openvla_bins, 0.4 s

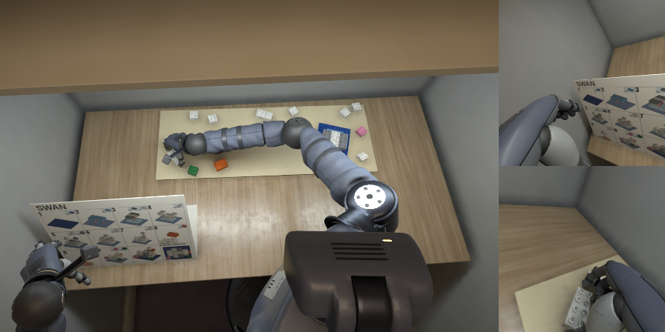R -281 -36 1151, -21 51 84, -65 -71 27, 49, tips 15 3 125, 15 91 126, 6 44 74, -10 40 66, -21 39 60. L -416 225 718, -2 37 93, 74 63 -24, 96, tips 15 12 123, 21 -106 124, 4 -106 125, -13 -107 122, -28 -104 102. Camera 1098, 2 -37 -93

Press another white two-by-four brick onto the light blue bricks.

128 130 133 128 128 128 105 128 133 128 128 124 128 128 128 128 128 128 128 128 128 128 128 128 128 128 128 128 255 128 128 128 128 128 128 128 128 128 128 128 128 128 128 128
